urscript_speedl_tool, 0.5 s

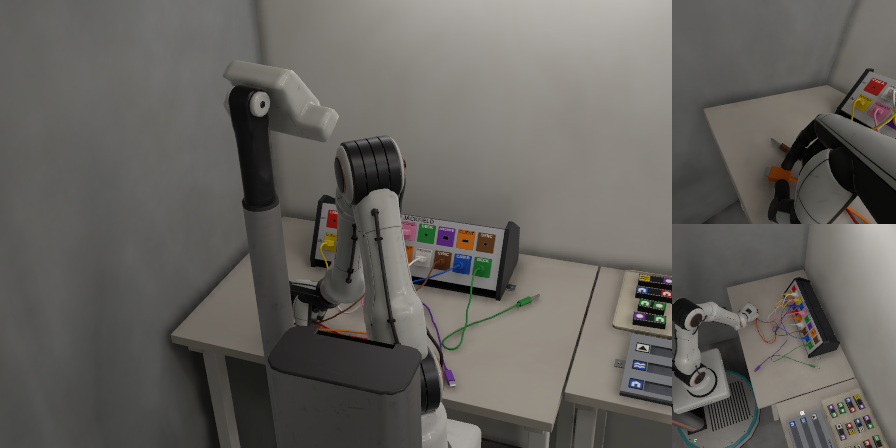R -193 1160 1527, -41 91 -6, -21 -3 98, 5, tips 24 46 154, 25 83 157, 9 63 90, -14 59 80, -31 59 73. Base. Camera 1178, -3 50 87, 100 7 0

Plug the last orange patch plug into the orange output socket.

speedl(in_tool([-0.076, 0.019, -0.164, 0.07, 0.05, 0.11]), a=5)
rq_move(255)
set_thumb([0.002, 0.007, -0.003])
set_index([0.002, -0.006, -0.005])
set_middle([0.000, 0.003, -0.001])
set_ring([0.001, 0.003, -0.002])
set_little([0.000, 0.000, 0.000])
set_base([0.000, 0.000, 0.000])
